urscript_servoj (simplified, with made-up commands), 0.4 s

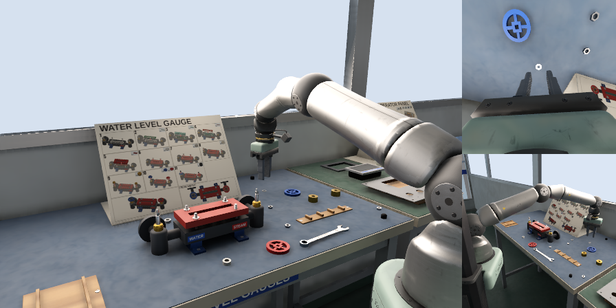R joints 57 67 -22 43 21 72 -43, 342 -647 911, 0 0 -100, 51 86 0, 31. Torso joints 544. Camera 321 472 1262, 12 -96 -24, -99 -12 0
servoj([0.9980, 1.1702, -0.3870, 0.7592, 0.3729, 1.2622, -0.7443])
rq_move(184)
set_torso([0.544])

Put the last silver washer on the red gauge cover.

servoj([1.0014, 1.2092, -0.3778, 0.7613, 0.3761, 1.2200, -0.7461])
